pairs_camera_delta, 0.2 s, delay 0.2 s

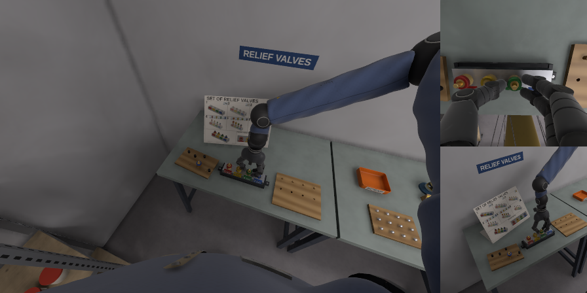R 153 125 857, 0 63 77, 92 30 -25, 28, tips 0 -26 177, 15 24 178, -15 24 178. Base. Camera 820, 0 -64 -77

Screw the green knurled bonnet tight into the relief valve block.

position x=+0 y=+2 z=+0 rotation rx=-0.2 ry=-28.9 rz=-34.8 grip=+1 thumb thumb_x=+0 thumb_y=+0 thumb_z=+0 index index_x=+0 index_y=+0 index_z=+0 middle middle_x=+0 middle_y=+0 middle_z=+0 | base forward=+0 left=+0 turn_left=+0.0
